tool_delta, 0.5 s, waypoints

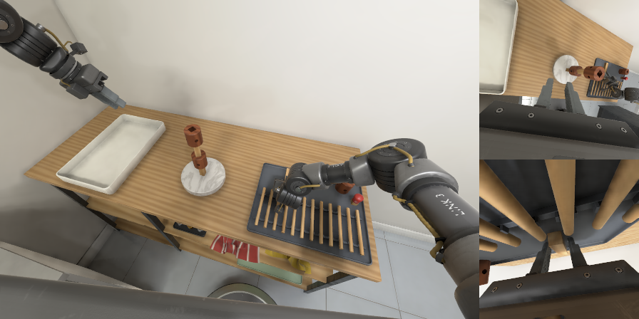R 207 702 448, 20 71 68, -96 0 28, 33. L -376 335 502, 38 89 24, 91 -32 -27, 24. Base. Camera 727, 0 77 64, 100 0 0

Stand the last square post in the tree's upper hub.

R496500496500500500467 L500500500 B500500500
